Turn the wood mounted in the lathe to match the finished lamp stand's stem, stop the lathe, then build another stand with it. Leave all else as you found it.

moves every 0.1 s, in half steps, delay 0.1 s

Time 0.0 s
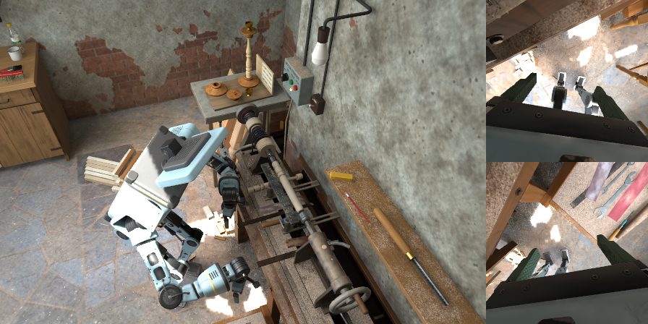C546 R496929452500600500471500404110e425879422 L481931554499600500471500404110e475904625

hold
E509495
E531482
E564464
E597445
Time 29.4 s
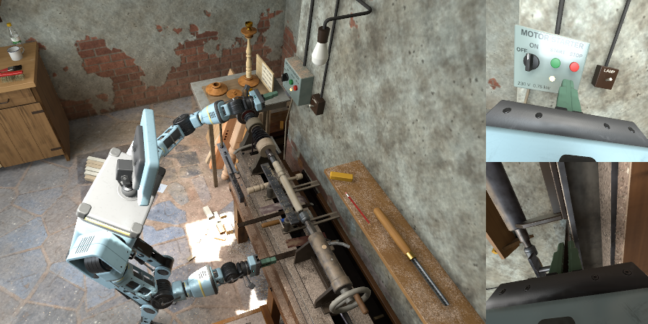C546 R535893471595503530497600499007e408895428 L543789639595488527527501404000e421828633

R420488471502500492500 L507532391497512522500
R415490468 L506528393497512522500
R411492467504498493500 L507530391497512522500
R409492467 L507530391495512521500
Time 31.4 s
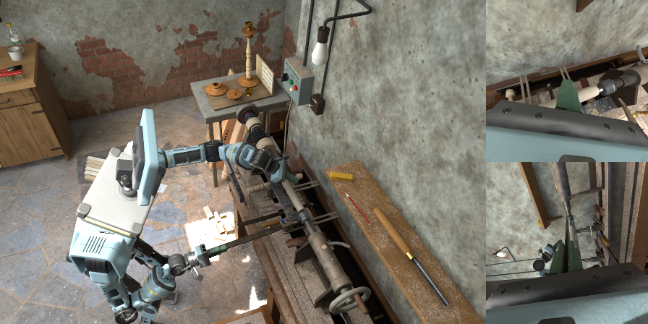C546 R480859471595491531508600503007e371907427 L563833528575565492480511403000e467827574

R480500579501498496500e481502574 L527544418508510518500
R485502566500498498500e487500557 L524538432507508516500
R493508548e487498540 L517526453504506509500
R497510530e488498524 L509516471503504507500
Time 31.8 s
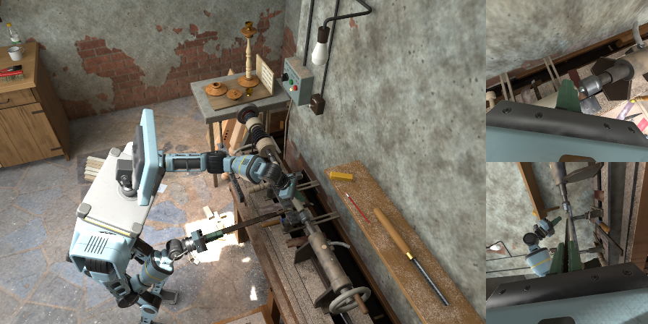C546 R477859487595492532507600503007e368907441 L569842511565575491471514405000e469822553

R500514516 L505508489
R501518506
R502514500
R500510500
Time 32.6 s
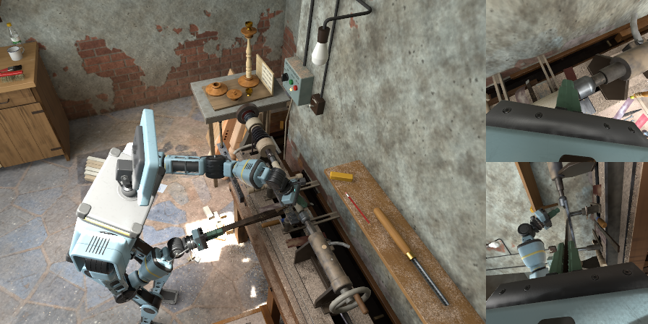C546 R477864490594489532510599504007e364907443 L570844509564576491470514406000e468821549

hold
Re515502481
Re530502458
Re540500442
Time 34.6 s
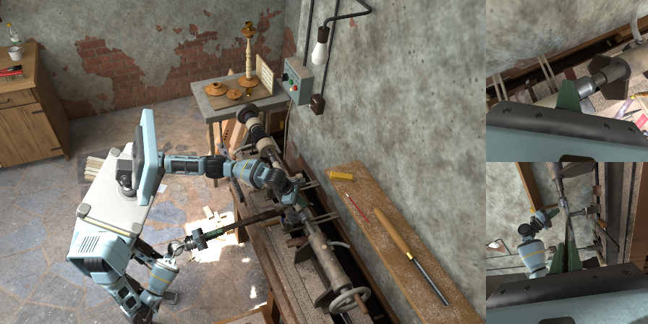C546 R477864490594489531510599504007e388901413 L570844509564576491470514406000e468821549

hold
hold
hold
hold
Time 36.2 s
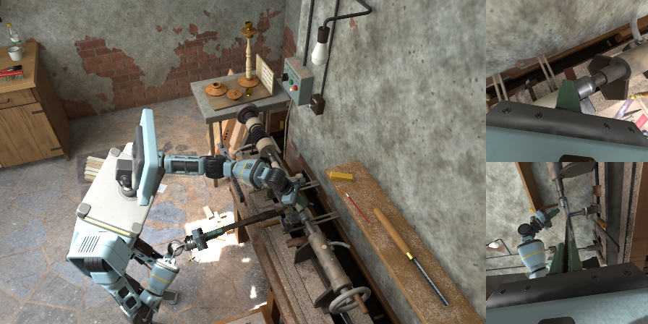C546 R477864490594489531510599504007e388901413 L570844509564576491470514406000e468821549

hold
hold
hold
hold
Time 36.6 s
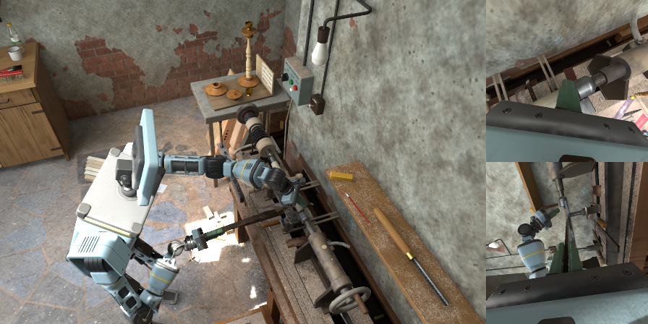C546 R477864490594489531510599504007e388901413 L570844509564576491470514406000e468821549

hold
hold
hold
hold
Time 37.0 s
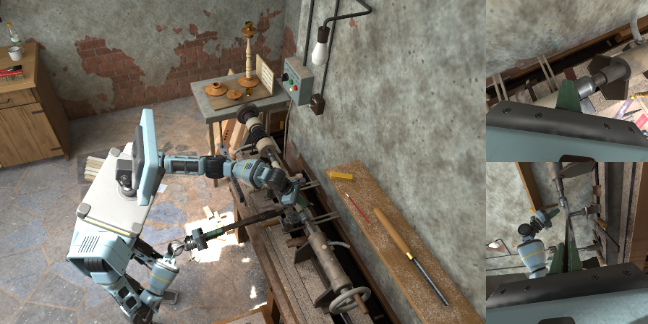C546 R477864490594489531510599504007e388901413 L570844509564576491470514406000e468821549

hold
hold
hold
hold
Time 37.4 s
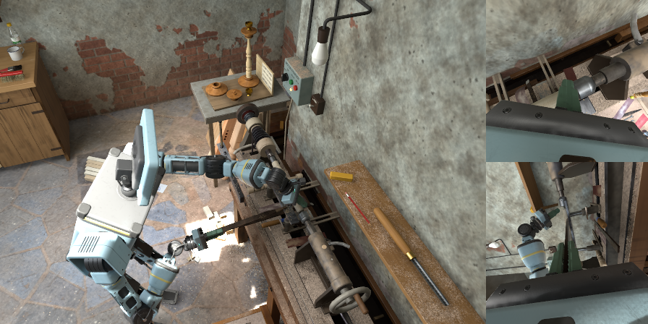C546 R477864490594489531510599504007e388901413 L570844509564576491470514406000e468821549

hold
hold
hold
hold
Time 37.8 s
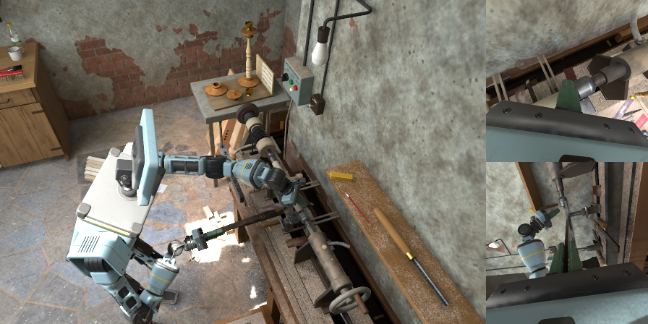C546 R477864490594489531510599504007e388901413 L570844509564576491470514406000e468821549

hold
hold
hold
hold
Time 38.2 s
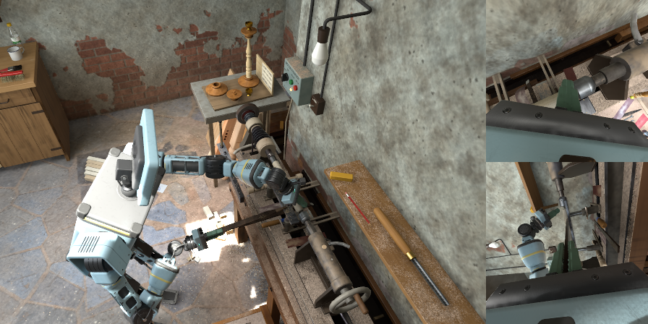C546 R477864490594489531510599504007e388901413 L570844509564576491470514406000e468821549

hold
hold
R511490496500500502500
R520482494500500500500
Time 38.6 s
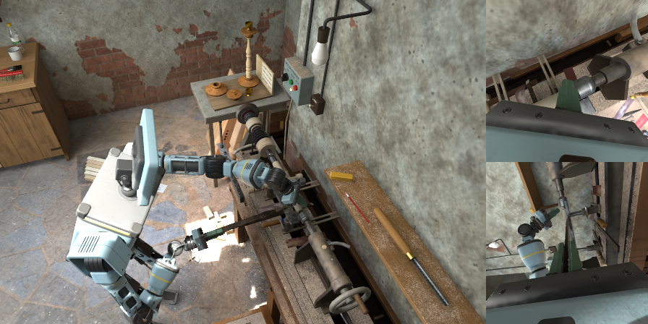C546 R477864490594489531510599504007e389901412 L570844509564576491470514406000e468821549

R518484492500500498500
R510492492
R507494497501500496500
R508496502500500498500
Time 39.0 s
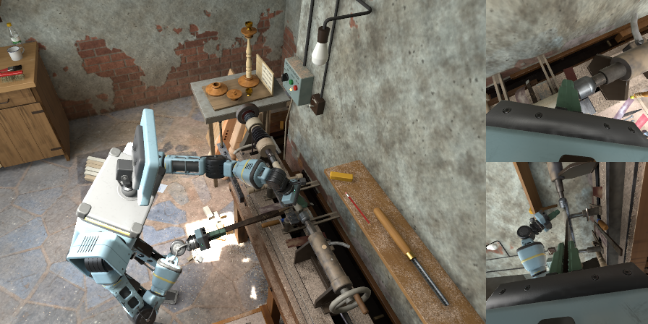C546 R480862489594491532508600503007e392900411 L570844509564576491470514406000e468821549

R507496504
R508500502
R506500501
R504500501
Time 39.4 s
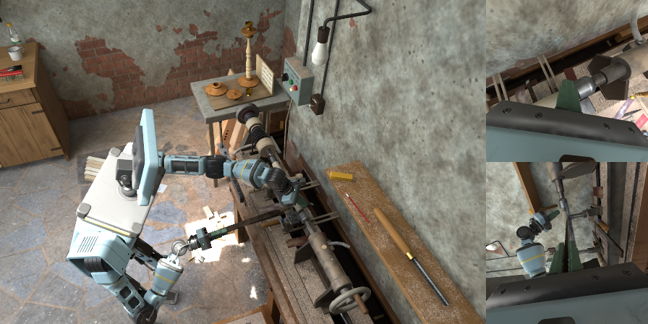C546 R482862489594491532509600503007e393900412 L570844509564576491470514406000e468821549

R504498501
Re511496496
hold
R504500501
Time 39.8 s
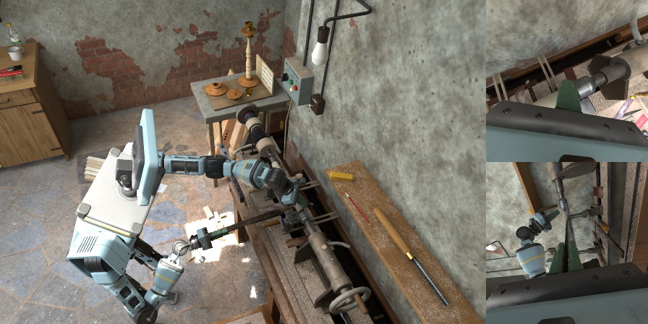C546 R482862489594491532509600503007e394899411 L570844509564576491470514406000e469821549

hold
hold
R502502500
hold
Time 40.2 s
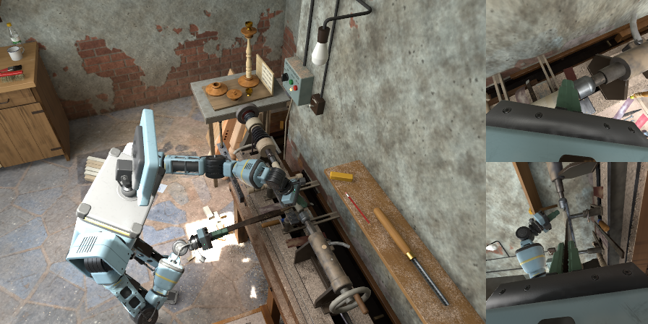C546 R482862489594491532509600503007e394899411 L570844509564576491470514406000e469821549

hold
R504500501500502498500
hold
R502500500
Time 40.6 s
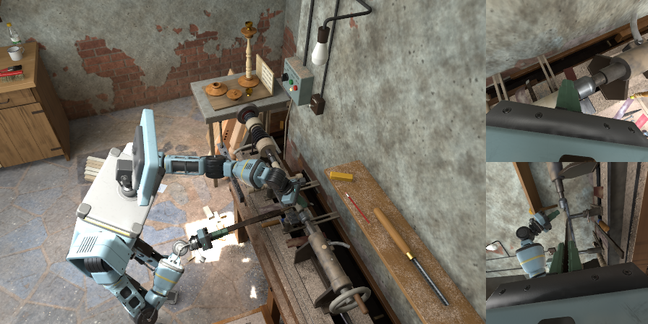C546 R482862489594490532509600504007e394899412 L570844509564576491470514406000e469821549

hold
R504500501
hold
hold
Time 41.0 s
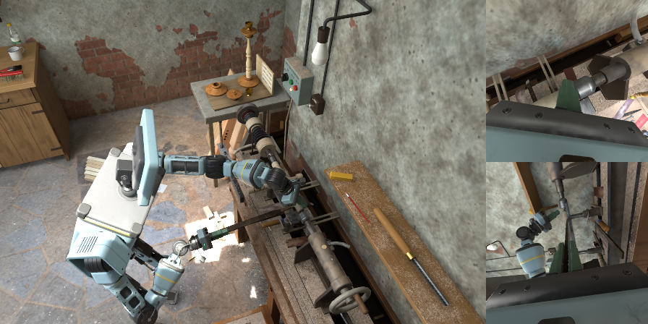C546 R483862489594490532509600503007e394900412 L570844509564576491470514406000e469821549

hold
R497496497
R489494495
R489494495501500496500
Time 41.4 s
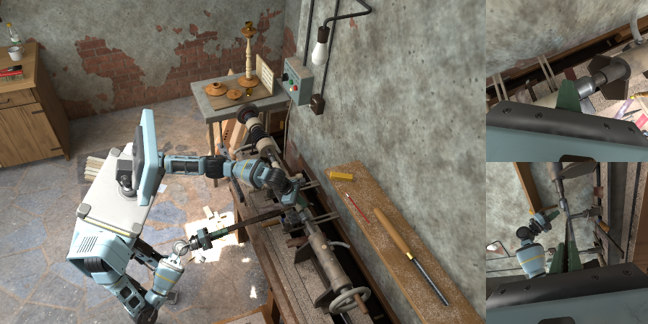C546 R482862489594490532509600503007e393900412 L570844509564576491470514406000e469821549

R492492498
hold
hold
R502498502
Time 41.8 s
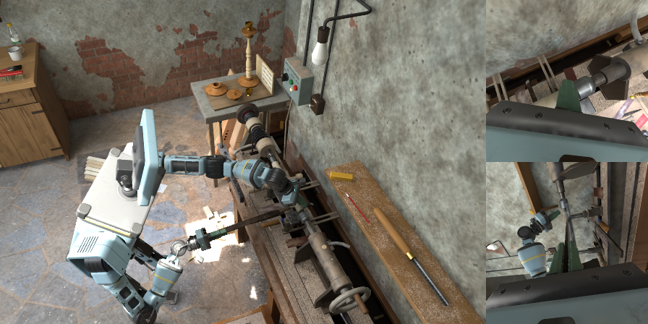C546 R481862489594491532509600503007e393900411 L570844509564576491470514406000e469821549

R504502501
R506502501
R510500502500500498500
hold
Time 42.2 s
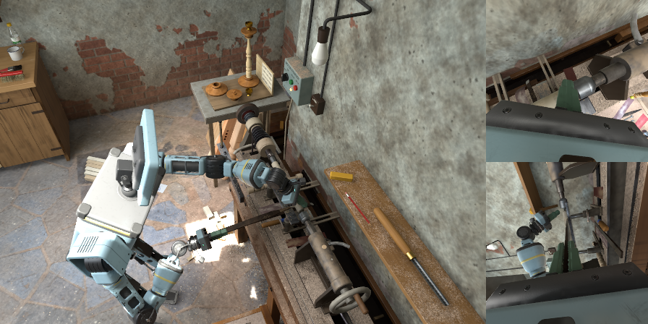C546 R482863489594490532510599503007e393900412 L570844509564576491470514406000e469821549

R506500501
hold
hold
R503500503
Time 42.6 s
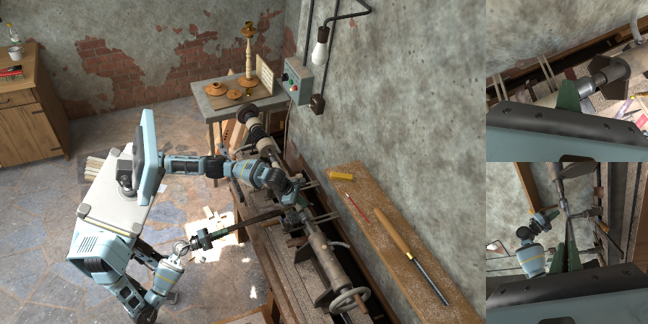C546 R483863489594490532510599503007e393900412 L570844509564576491470514406000e468821549

hold
R504500501
hold
hold
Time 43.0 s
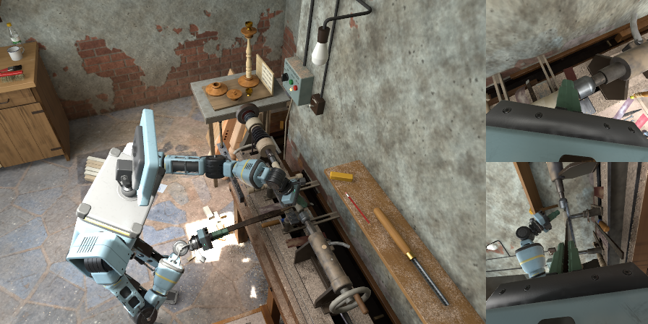C546 R483863490594490532510599503007e393900412 L570844509564576491470514406000e469821549

R504500501500500498500
hold
R504500501
hold
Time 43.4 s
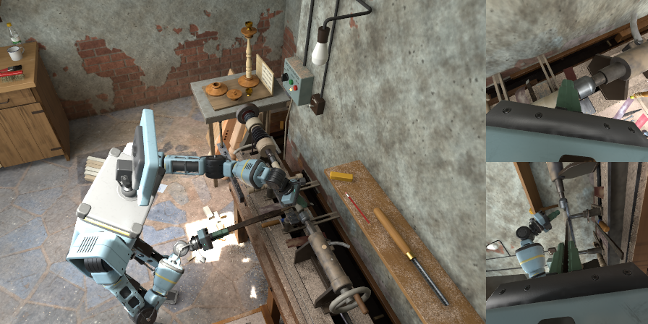C546 R483863489594489532510599503007e393900412 L570844509564576491470514406000e469821549

hold
R504500501
hold
R504500501
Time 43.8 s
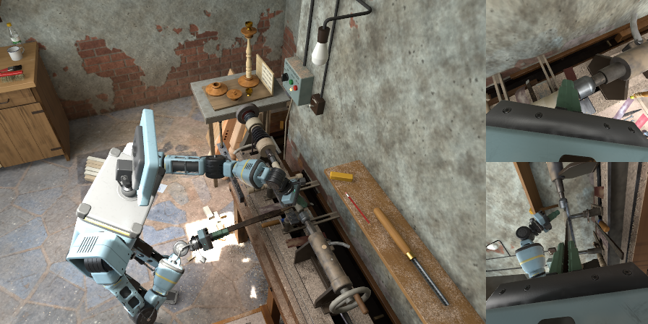C546 R483863490594489532510599504007e393900412 L570844509564576491470514406000e469821549

hold
R506500501500500498500
hold
R504500501
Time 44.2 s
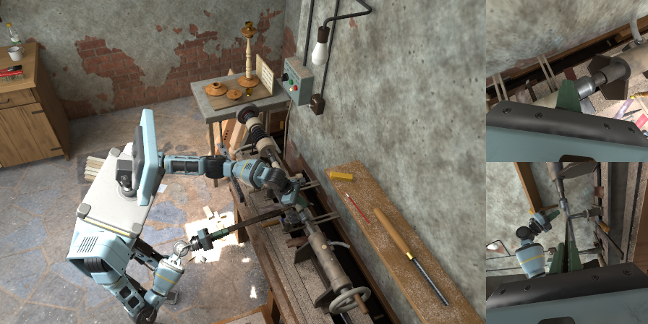C546 R483863490594489532511599504007e393900412 L569844509564576491470514406000e468821549

hold
hold
R503500503
R503502503
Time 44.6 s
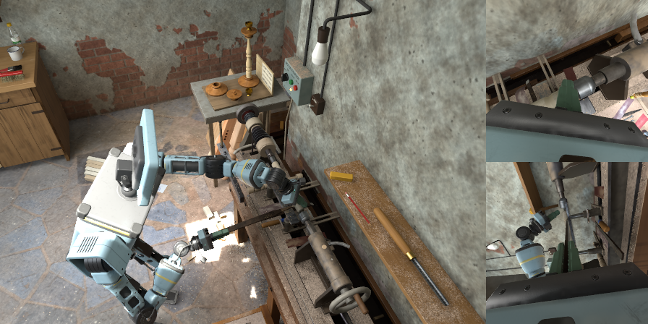C546 R483863490594489532511599504007e393900413 L570844509564576491470514406000e469821549

hold
R504502501500500498500
hold
hold
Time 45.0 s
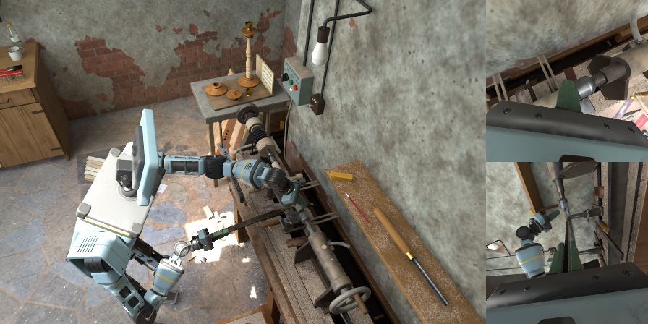C546 R483864490594488532511599504007e392900413 L570844509564576491470514406000e469821549

R504500501
hold
hold
hold
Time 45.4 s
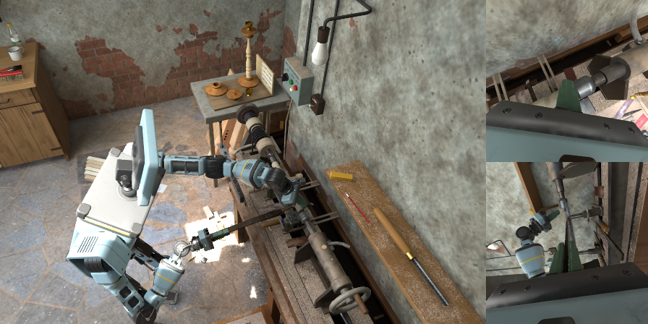C546 R484864490594488532511599504007e392900413 L570844509564576491470514406000e469821549

R504500501500500498500
hold
R504500501
hold
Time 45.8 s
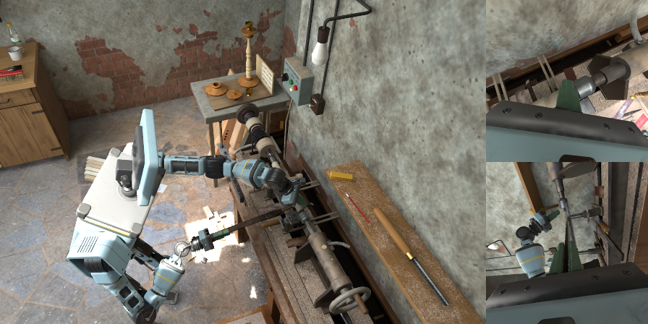C546 R484864490594488532512599504007e392901413 L570844509564576491470514406000e469821549

hold
hold
R503500503
hold
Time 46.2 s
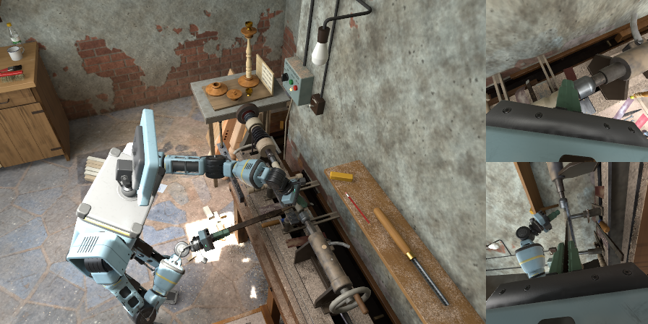C546 R484864490594487532512599504007e392901413 L570844509564576491470514406000e469821549

hold
R504502501500500498500
hold
hold
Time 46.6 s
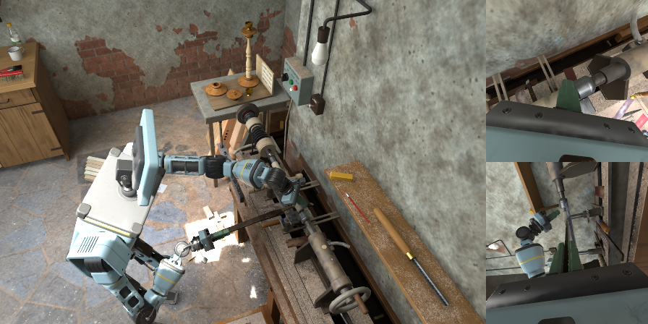C546 R484864490594487532512599505007e392901414 L570844509564576491470514406000e469821549

hold
hold
hold
hold
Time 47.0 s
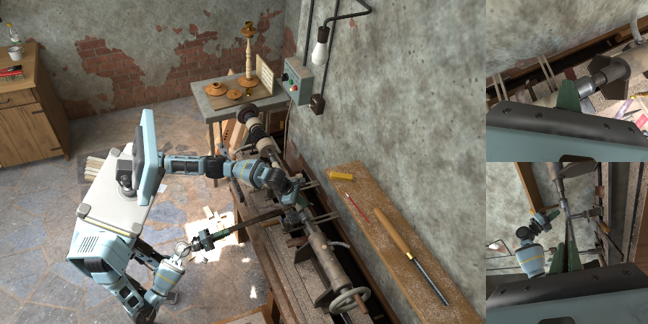C546 R484864490594487532512599504007e392901414 L570844509564576491470514406000e469821549

hold
R502500500
hold
hold
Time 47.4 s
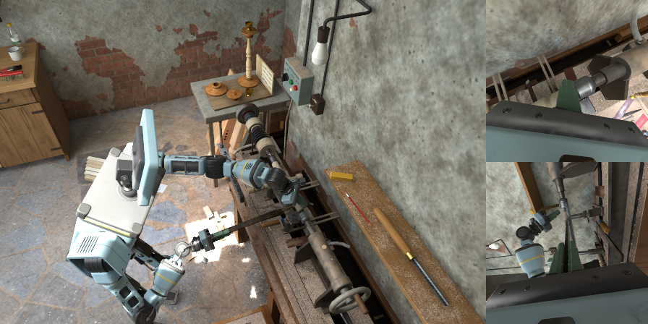C546 R484864490594487532513599505007e392901414 L570844509564576491470514406000e469821549

R502500502
hold
R502500500500500498500
R504502501
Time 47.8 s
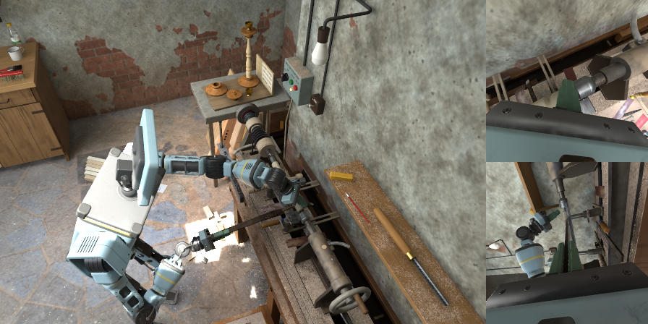C546 R484865490594486532513599505007e391901414 L570844509564576491470514406000e469821549

R504502501500500498500
R504502501
hold
hold
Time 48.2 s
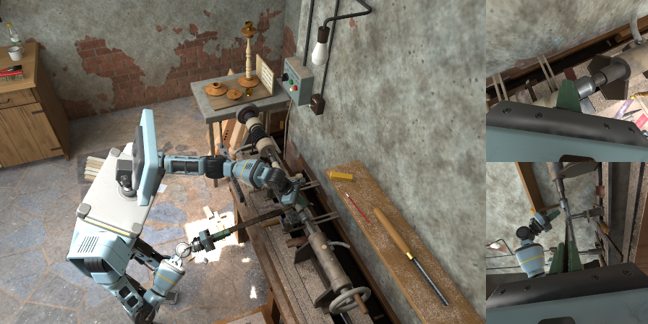C546 R485865490594485532514599505007e391901414 L570844509564576491470514406000e469821549

R502502500500500498500
hold
hold
hold
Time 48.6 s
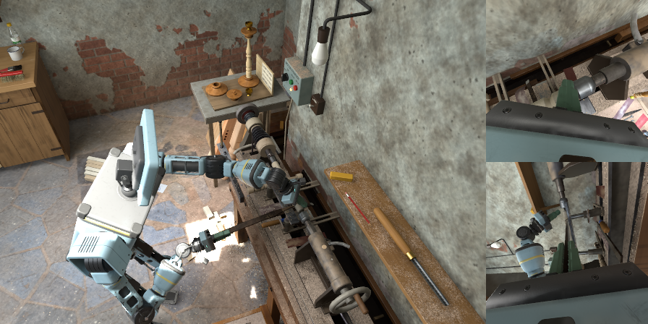C546 R485866490594485532514599505007e390902414 L570844509564576491470514406000e469821549

hold
hold
R496492499500500502500
R483478494499500506500e519488480
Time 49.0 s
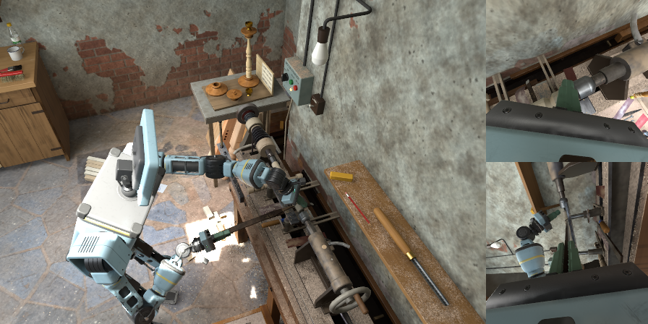C546 R485866490594485532514599505007e391901414 L570844509564576491470514406000e469821549

R476474490496500507500e518486475
R482480490498500502500e503494486
R494488490501500496500
R501492488
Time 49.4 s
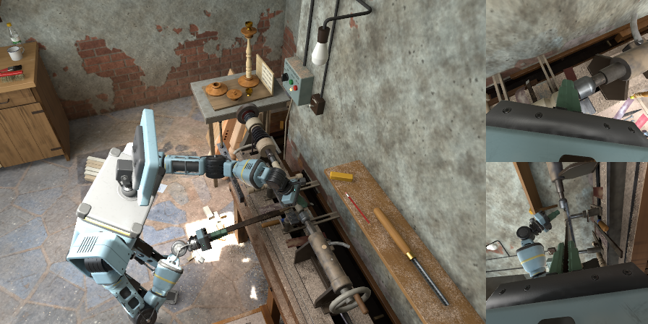C546 R481862488594491532509600503007e393899410 L570844509564576491470514406000e468821549

R504494491
R505496497503502497500
R504496501502502498500
R505496503500500498500
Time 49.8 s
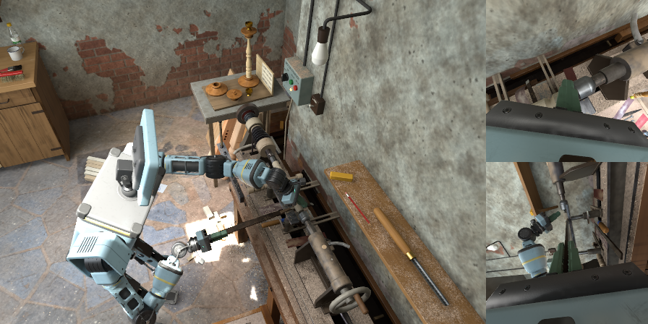C546 R482862487595491531508600503007e393899410 L570844509564576491470514406000e468821549

R506498501
R506500501
R504500501
hold
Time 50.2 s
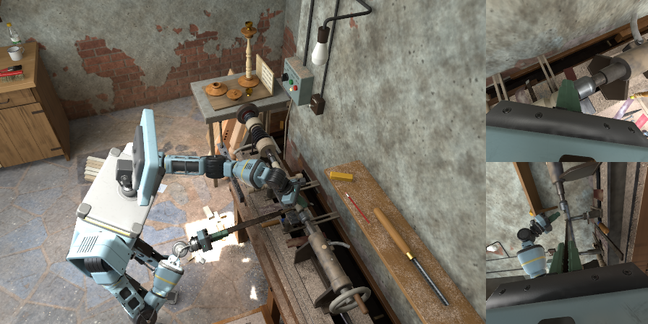C546 R483862487594491532509600503007e394899410 L570844509564576491470514406000e468821549

R502500500
hold
R504500501
hold
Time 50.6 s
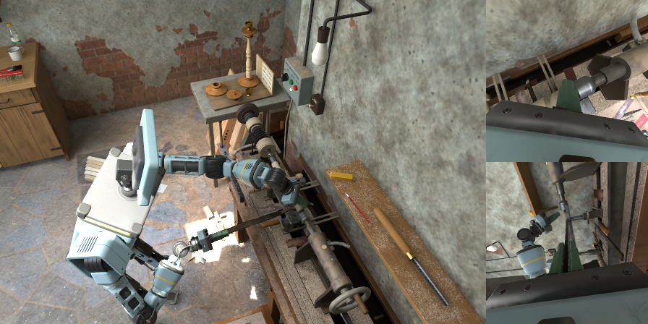C546 R483862487594491532509600503007e394899410 L570844509564576491470514406000e468821549

hold
hold
hold
R504500501500500498500
